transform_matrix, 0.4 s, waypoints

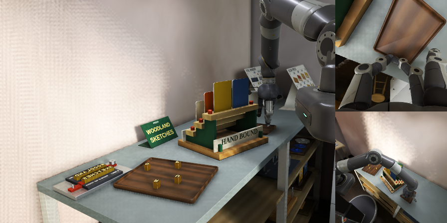R 193 -661 946, 0 0 -100, 6 -100 0, 0, tips 0 -12 176, 30 105 172, 0 10 178, -30 113 166. Base. Camera 293 763 1297, 27 -94 -21, -96 -26 -5
matrix: 0.998 0.063 0.001 0.193 0.063 -0.998 0.003 -0.661 0.001 -0.003 -1.000 0.946; gripper: 0.000; thumb: 0.000 -0.012 0.176; index: 0.030 0.105 0.172; middle: 0.000 0.010 0.178; ring: -0.030 0.113 0.166
base: 0.000 0.000 0.000

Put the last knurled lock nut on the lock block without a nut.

matrix: 0.964 0.266 -0.004 0.235 0.266 -0.964 0.006 -0.659 -0.002 -0.007 -1.000 1.008; thumb: 0.000 -0.002 0.172; index: 0.030 0.109 0.169; middle: 0.000 -0.006 0.171; ring: -0.030 0.100 0.175
